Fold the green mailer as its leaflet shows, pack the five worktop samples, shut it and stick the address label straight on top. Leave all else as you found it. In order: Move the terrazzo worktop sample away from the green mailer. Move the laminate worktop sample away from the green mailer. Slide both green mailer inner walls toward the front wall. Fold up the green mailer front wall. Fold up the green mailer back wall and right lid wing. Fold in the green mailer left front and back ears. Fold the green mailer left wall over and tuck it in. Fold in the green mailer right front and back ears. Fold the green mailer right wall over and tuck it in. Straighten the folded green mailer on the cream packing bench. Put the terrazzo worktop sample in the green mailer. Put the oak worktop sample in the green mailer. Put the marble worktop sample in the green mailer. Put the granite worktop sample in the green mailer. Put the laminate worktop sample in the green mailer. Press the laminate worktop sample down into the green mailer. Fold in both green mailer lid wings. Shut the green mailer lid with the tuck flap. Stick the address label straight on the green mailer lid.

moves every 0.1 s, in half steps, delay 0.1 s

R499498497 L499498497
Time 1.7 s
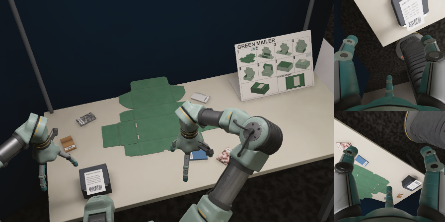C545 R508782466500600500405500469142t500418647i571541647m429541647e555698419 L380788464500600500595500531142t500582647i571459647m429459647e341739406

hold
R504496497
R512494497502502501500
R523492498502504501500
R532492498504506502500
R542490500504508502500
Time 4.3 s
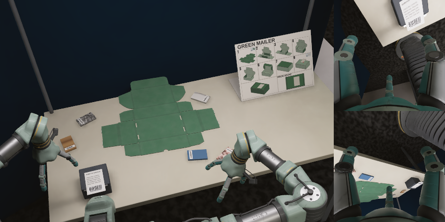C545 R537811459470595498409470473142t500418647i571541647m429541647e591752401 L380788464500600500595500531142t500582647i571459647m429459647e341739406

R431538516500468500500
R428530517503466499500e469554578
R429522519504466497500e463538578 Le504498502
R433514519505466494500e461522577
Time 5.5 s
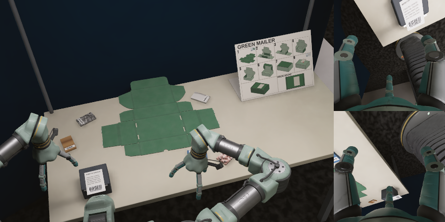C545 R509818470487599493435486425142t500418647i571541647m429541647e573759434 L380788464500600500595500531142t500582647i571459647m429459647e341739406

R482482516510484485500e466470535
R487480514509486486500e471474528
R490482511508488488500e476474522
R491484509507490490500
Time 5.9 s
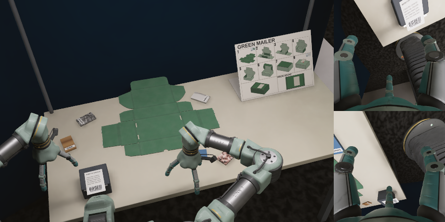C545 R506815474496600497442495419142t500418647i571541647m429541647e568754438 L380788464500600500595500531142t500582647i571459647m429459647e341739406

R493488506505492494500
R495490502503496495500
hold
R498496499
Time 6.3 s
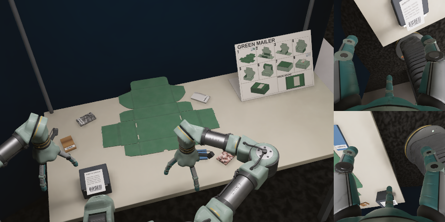C545 R505813475500600500445500416142t500418647i571541647m429541647e566752440 L380788464500600500595500531142t500582647i571459647m429459647e341739406

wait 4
R499496497
R498494495
hold
hold
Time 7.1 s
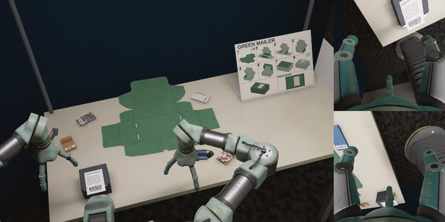C545 R505813475500600500445500416142t500418647i571541647m429541647e566752440 L380788464500600500595500531142t500582647i571459647m429459647e341739406

hold
Rt500501500i499500500m501500500 L498498499502496501500t500499500i499501500m501501500
R499496497502498501500t500509500i492496500m508496500 L490502511506480501500t500491500i492505500m508505500
Rt500512500i490494500m510494500 L481508526513462502500t500488500i490506500m510506500
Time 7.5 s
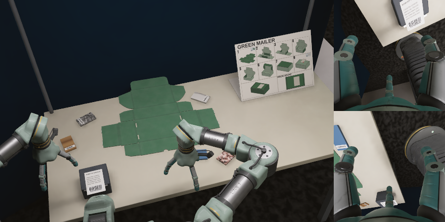C545 R505813475500600500445500416142t500421647i569540647m431540647e566752440 L380789464500600501594500534142t500580647i569461647m431461647e341739406

Rt500511500i491494500m509494500 L471514542520444500500t500489500i490505500m510506500
Rt500508499i491495499m509495499 L467518551525432499500t500492500i491505500m510505500
Rt500506500i491495500m509495500 L464520556528426498500t500494500i490505500m510505500e498548510
Rt500505500i491495500m509495500 L464520558529424496500t500495500i490506500m510505500
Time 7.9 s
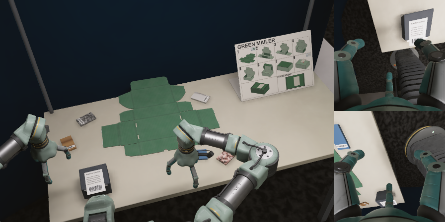C545 R505813475500600500446500416114t500434647i556532647m444532647e567752440 L375792473497599513575493566114t500567647i556468647m444468647e340744406

Rt500506500i496498500m504498500 L464520558528426491500t500495500i491506500m509506500
Rt500507500i496498500m504498500 L464520556529426490500t500493500i490506500m510506500
Rt500502500i499499500m501499500 L464520556529426485500t500492500i492505500m508505500
Rt500504501i488493500m512493500 L464520556530426483500t500492500i496502500m504502500
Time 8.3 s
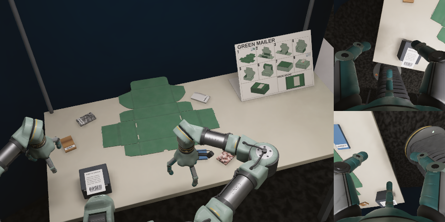C545 R505813475500600500446500416102t500440647i551529647m449529647e567752440 L369795484494596527539477589092t500559647i545474647m456474647e339752407

Rt500499500i498499500m502499500 L464520558531428481500t500492500i497501500m503501500
Rt500502500 L464520556532430480500t500499500i499500500m501501500
Rt500502500 L464520556533430476500t500496500i489507499m511507499e505544504
Rt500503500 L464520556534432474500t500499500i499501500m501501500e506542505
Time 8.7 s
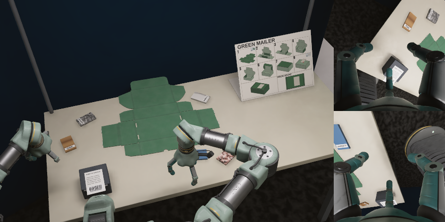C545 R505813475500600500446500416097t500442647i548528647m452528647e567752440 L363799495491591541496459591083t500553647i541476647m459476647e339761408

L464518556534432470500t500496500e508538506
L464520556535434468500t500497500e508532506
L464520558536436466500e510530507
L464520556534438465500e514530509
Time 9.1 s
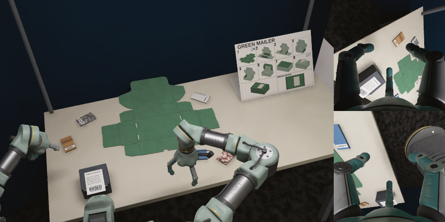C545 R505813475500600500446500416096t500443647i548528647m452528647e567752440 L357803506488583554454447571080t500549647i541476647m459477647e340766408

L470518550532446466500e515532510
L475512539527456471500e515532510
L484506524518472480500e511522505
L491502509
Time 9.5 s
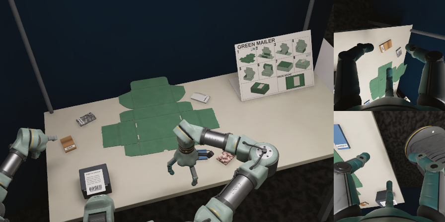C545 R505813475500600500446500416096t500443647i548528647m452528647e567752440 L352806514486576563428448546080t500549647i542476647m459476647e342771409

hold
hold
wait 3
L500494496
hold
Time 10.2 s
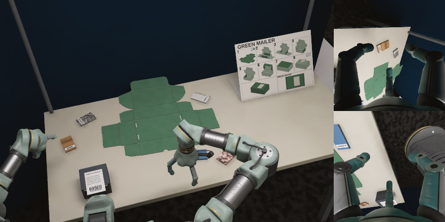C545 R505813475500600500446500416096t500443647i548528647m452528647e567752440 L352806514485576564427449544080t500549647i542476647m459476647e342771409

hold
hold
hold
B504496498
B511489494
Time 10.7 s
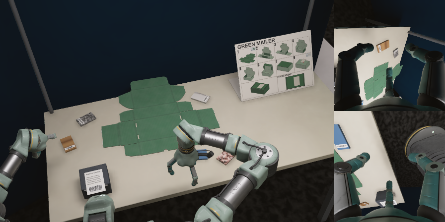C545 R505813475500600500446500416096t500443647i548528647m452528647e567752440 L352805514485576564427449544080t500549647i542476647m459476647e342771410

B520480490
L506502505 B529472486
B536465483
B541460480
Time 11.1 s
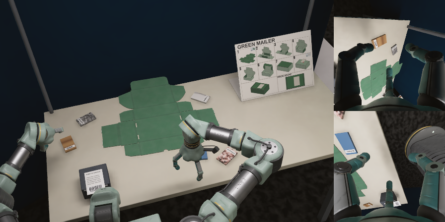C545 R515813485500600501443501418096t500443647i548528647m452528647e577752450 L363805529488576564428449547080t500549647i542476647m459476647e352771429

B544456478
B546454477
B546454477
B545456478
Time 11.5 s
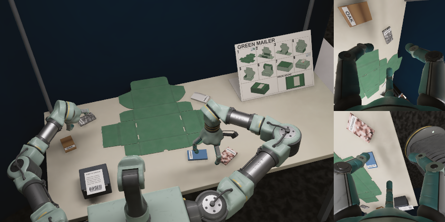C545 R537813505500600500438500422096t500443647i548528647m452528647e597752466 L388806559492576565431449551080t500549647i542476647m459476647e370771459

B542459479
B537464482
B530470485
B523478489
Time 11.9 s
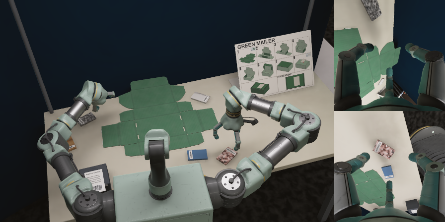C545 R557814522500600500433500426096t500443647i548528647m452528647e614752478 L412806584495576565435449555080t500549647i542476647m459476647e386771483

B514486493
hold
hold
hold
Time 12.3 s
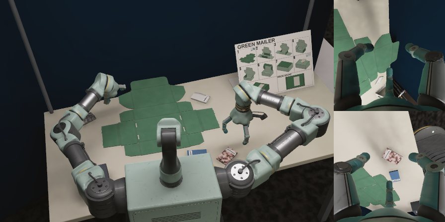C545 R563813526500600500432500427096t500443647i548528647m452528647e617752480 L419806591497576565435449556080t500549647i542476647m459476647e390771488

hold
hold
hold
hold
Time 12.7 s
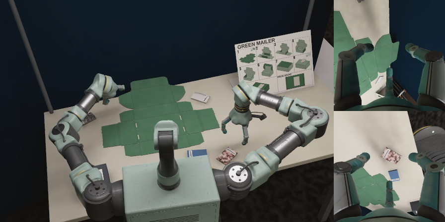C545 R563813526500600500432500427096t500443647i548528647m452528647e617752480 L419806591497576565435449556080t500549647i542476647m459476647e390771489

hold
hold
hold
hold
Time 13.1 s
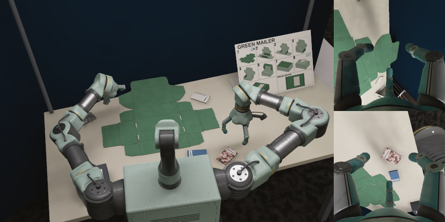C545 R563813525500600500432500427096t500443647i548528647m452528647e617752480 L419805590497576565435449556080t500549647i542476647m459476647e390771489

hold
L499500497
R499508497e496512505 L499508497e505512503
R497524496e496528505 L497524496e505528503
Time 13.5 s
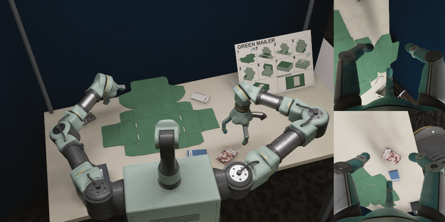C545 R563813526500600500432500427096t500443647i548528647m452528647e617752480 L419806591497576565435449556080t500549647i542476647m459476647e390771489

R497542496e496546505 L497542496e505546503
R499556497e497556505 L499556497e505558503
R499564497e497562505 L499564497e505564503
R499560497e497560505 L499560497e505564503
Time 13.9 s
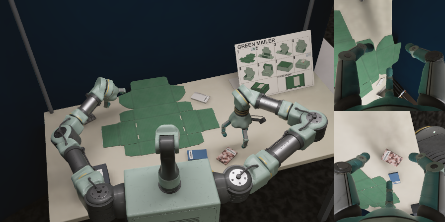C545 R563823526500600500432500427096t500443647i548528647m452528647e617761480 L419815591497576565435449556080t500549647i542476647m459476647e390780489

R499554497e496558505 L499554497e505560503
R499544497e496554505 L499544497e507554503
R499528497e496540505 L499528497e506538505
hold
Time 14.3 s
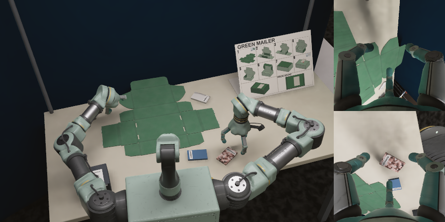C545 R563831526500600500432500427096t500443647i548528647m452528647e617770480 L419823591497576565435449556080t500549647i542476647m459476647e390789489

hold
hold
hold
hold
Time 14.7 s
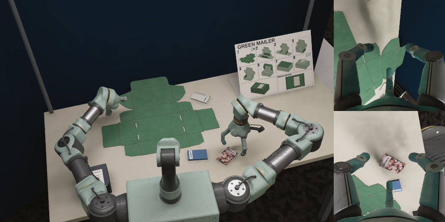C545 R563832526500600500432500427096t500443647i548528647m452528647e617771480 L419824591497576565435448556080t500549647i542476647m459476647e390790489

hold
R482518500
R467540504
R454558505
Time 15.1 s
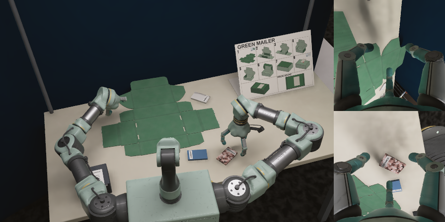C545 R562833526500600500432500427096t500443647i548528647m452528647e616772482 L419824591497576565435449556080t500549647i542476647m459476647e390790489

R453564506
R465558503
R478550500500500500500 L500498496
R489540499
